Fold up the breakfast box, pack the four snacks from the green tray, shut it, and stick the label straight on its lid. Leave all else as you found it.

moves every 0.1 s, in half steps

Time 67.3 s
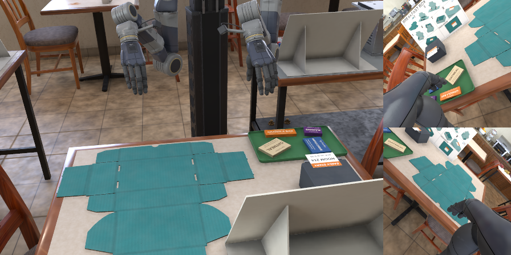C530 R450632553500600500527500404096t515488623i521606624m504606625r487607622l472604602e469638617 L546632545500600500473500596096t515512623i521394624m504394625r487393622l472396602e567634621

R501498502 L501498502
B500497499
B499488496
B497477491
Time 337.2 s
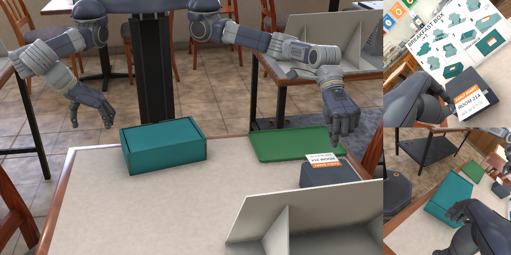C530 R423632489487599506594511531068t515505625i521588625m504589625r488589622l472591609e369602536 L586638466503597474490526596000t514460624i518449626m506457568r490459560l479460554e572613579

L481426519488498499500
L453442527488496499500
L427466528490494499500
L410486528490494499500
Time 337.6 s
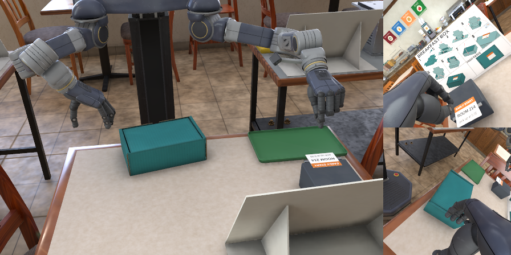C530 R423632489487599506594511531068t515505625i521588625m504589625r488589622l472591609e369602536 L574627471505594466487534593000t514460624i518449626m506457568r490459560l479460554e576610587

L406494528491492500500e508504523
L404496529494492501500
L404496529494492501500
L403498527494492501500
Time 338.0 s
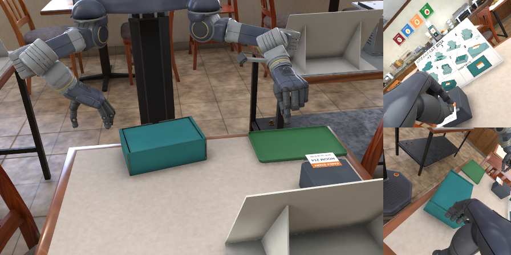C530 R423632489487599506594511531068t515505625i521588625m504589625r488589622l472591609e369602536 L554627477507592461481540590000t514460624i518449626m506457568r490459560l479460554e577612590

L403498527493494499500e492508481
L405498526493494499500e491502475
L406498528493492499500
L404498529494492501500
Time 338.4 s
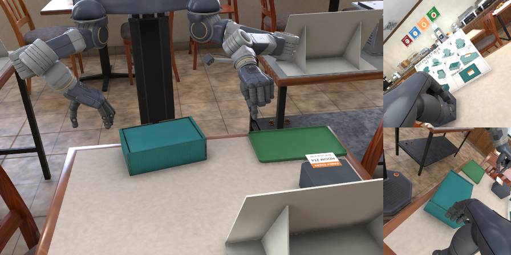C530 R423632489487599506594511531068t515505625i521588625m504589625r488589622l472591609e369602536 L533626482510589456477545586000t514460624i518449626m506457568r490459560l479460554e575614585

L404498529494492501500
L406498528495492498500e468498440
L405498526495492498500e462492434
L405498526493494499500e450492429
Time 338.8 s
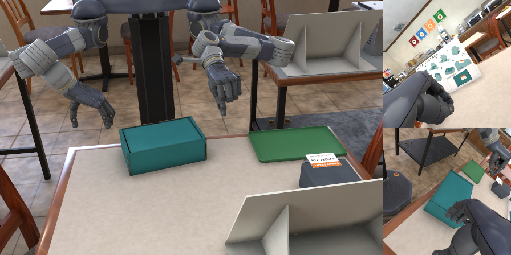C530 R423632489487599506594511531068t515505625i521588625m504589625r488589622l472591609e369602536 L513626488513587452472549582000t514460624i518449626m506457568r490459560l479460554e568614573

L404500529493494499500e442492427
L406498528493492499500
L406498528493492499500
L406498528495492498500e414494428
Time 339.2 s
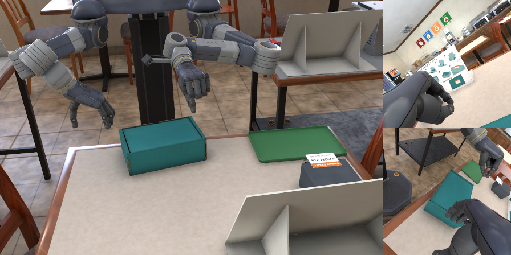C530 R423632489487599506594511531068t515505625i521588625m504589625r488589622l472591609e369602536 L495626493515584448468554578000t514460624i518449626m506457568r490459560l479460554e554613557

R499498503 L406498528495492498500e408488434
L406498528493492499500e396492442
L412498527493494499500e405476454
L446498518496496500500i500502499e440470473
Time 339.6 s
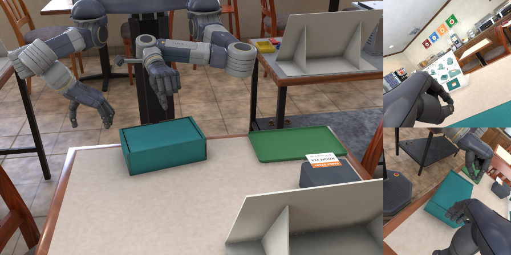C530 R422632489487599506594510531068t515505625i521588625m504589625r488589622l472591609e369602536 L473625499519581445464558573000t514460624i518449626m506457568r490459560l479460554e533610544

L483498507e482486492
Le500498500
Li500503499
hold
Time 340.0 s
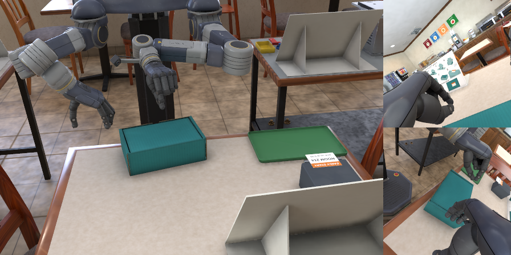C530 R422632489487599506594511531068t515505625i521588625m504589625r488589622l472591609e369602536 L472625499519581445463558573000t514459624i518448625m506457568r490459560l479460554e530608543

hold
hold
L504500503
hold
hold
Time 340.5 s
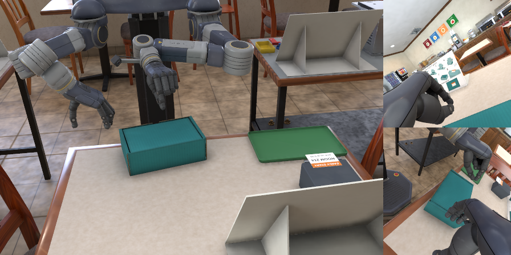C530 R422632489487599506594511531068t515505625i521588625m504589625r488589622l472591609e369602536 L473626499519581445463558573000t514459624i518448625m506457568r490459560l479460554e530608543

hold
L544506497496504497500t500499499i500501500m500500501r500500501l500500501
L588514494491506496500t500507500i499493501m500500503r500500502l500501502e602508545
L607518492489508497500t500515500i499484501m500500505l501502503e619504565
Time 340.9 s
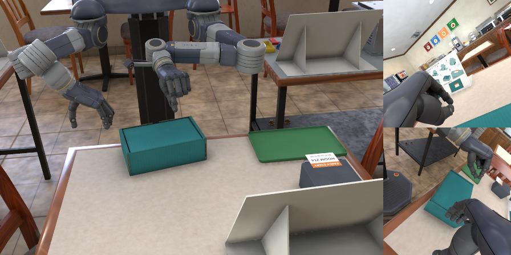C530 R422632489487599506594510531068t515505625i521588625m504589625r488589622l472591609e369602536 L484628498519578441467562571000t514462624i517445626m506457570r490459562l478460556e541609548

L607516492491508496500t500517500i498482500m500500505r500500502l501501503e614500577
L604516491491508496500t500512500i498487499r500500502l501501503e607498590
L602516491491508496500l500500502e597500600
L602516491491508496500t501501501r500500502e585496607
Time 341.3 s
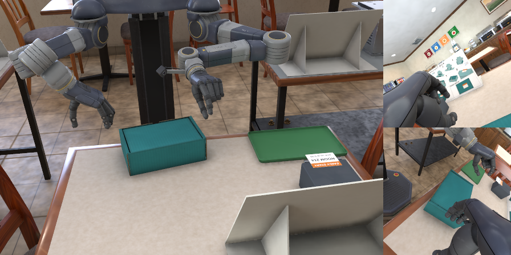C530 R422632489487599506594510531068t515505625i521588625m504589625r488589622l472591609e369602536 L507631495517574435473567569018t514477624i515430625m506457574r490459564l479461559e564609567

L603516492489508497500e571496611
L604516491489508497500t501499500r500500502e559496614
L603516490491508496500e544496608
L602516491491508496500t500499500e531500599
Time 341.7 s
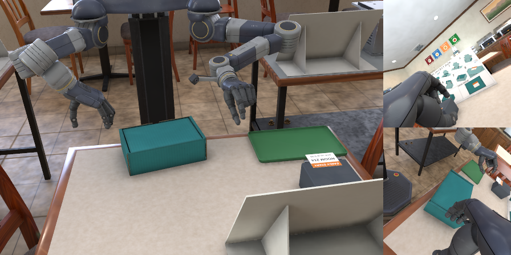C530 R423632489487599506594511531068t515505625i521588625m504589625r488589622l472591609e369602536 L530635492516568429480573565018t515476624i515430625m506457574r491459566l479461559e578607591

L602516491489508497500e521510593
L602516491489508497500e512522586
L602516491489510497500e502536576
L600516492489510497500e496550568
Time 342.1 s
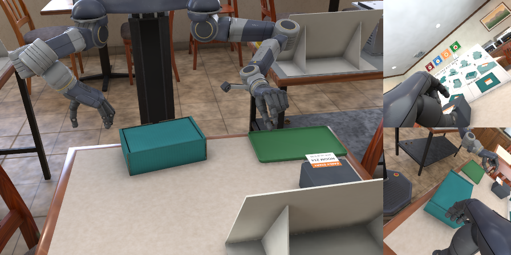C530 R423632489487599506594511531068t515505625i521588625m504589625r488589622l472591609e369602536 L553638489513562423486578560017t515475624i515430625m506457574r490459566l479461559e581611610

L600516492490508494500e486568555
L593514491491508496500e475588543
L586510490491508496500e457618530
L574510490491506496500t500499500
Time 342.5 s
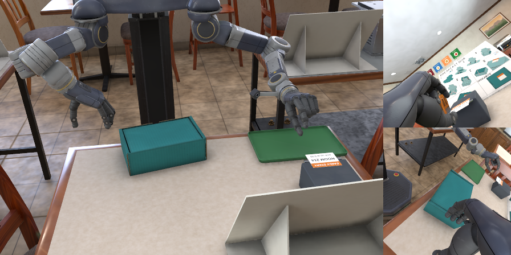C530 R423632489487599506594511531068t515505625i521588625m504589625r488589622l472591609e369602536 L573641486510556418492583555017t515475624i515430625m506457574r490459566l479461559e576630620

L560516488494504497500e404658474
L552522488e409620454
L543520483496504497500e437572446
L531528465e459538436
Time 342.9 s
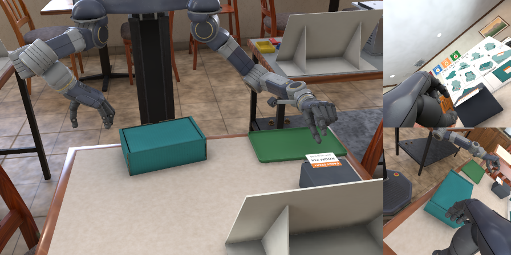C530 R423632489487599506594511531068t515505625i521588625m504589625r488589622l472591609e369602536 L584646482508554416494584554016t515475624i515429625m506457574r490459566l479461559e558656613

L517532448e468520428
L507530446e477508435
L503518455e486502449
L502506465e493496458
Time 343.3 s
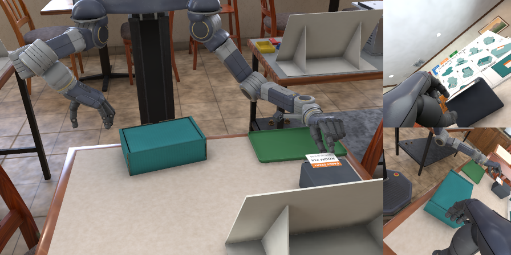C530 R423633489487599506594511531068t515505625i521588625m504589625r488589622l472591609e369602536 L586652471508554416495584554016t515475624i515429625m506457574r490459566l479461559e553659600

L501500472e498492467
L500496484e499494480
Le498498492
hold
hold
